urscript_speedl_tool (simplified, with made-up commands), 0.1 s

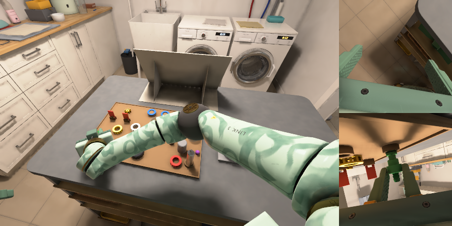R -287 469 371, -42 43 80, -89 0 -46, 23. L -493 443 115, -18 91 38, 91 0 42, 110. Base. Head -25 44. Camera 523, 0 70 72, 100 0 0

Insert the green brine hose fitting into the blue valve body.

right: speedl(in_tool([-0.132, -0.036, -0.084, 0.06, 0.09, 0.08]), a=5)
right: rq_move(216)
left: speedl(in_tool([0.000, 0.000, 0.000, 0.00, 0.00, 0.00]), a=5)
left: rq_move(0)
set_base([0.000, 0.000, 0.00])
set_head([0.00, 0.00])
